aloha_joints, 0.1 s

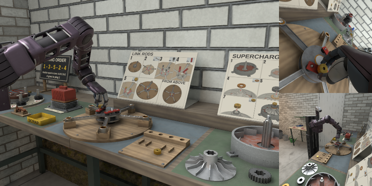R joints 114 -3 -135 87 102 -81 149, 508 -34 92, 0 0 -100, 29 -96 0, 19, tips 12 23 105, 20 55 106, 5 54 105, -9 36 47, -18 35 43. Torso joints 635. Base. Camera -120 -917 384, 69 69 -22, 70 -71 -1
[1.995, -0.044, -2.362, 1.514, 1.777, -1.411, 2.606, 0.24, 0.012, 0.023, 0.105, 0.020, 0.055, 0.106, 0.005, 0.054, 0.105, -0.009, 0.036, 0.047, -0.018, 0.035, 0.043, 0.635, 0.000, 0.000, 0.000]

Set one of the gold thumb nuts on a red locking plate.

[2.047, 0.027, -2.371, 1.714, 1.542, -1.256, 2.450, 0.32, 0.012, 0.019, 0.104, 0.020, 0.059, 0.106, 0.005, 0.058, 0.105, -0.009, 0.035, 0.047, -0.018, 0.034, 0.043, 0.635, 0.000, 0.000, 0.000]
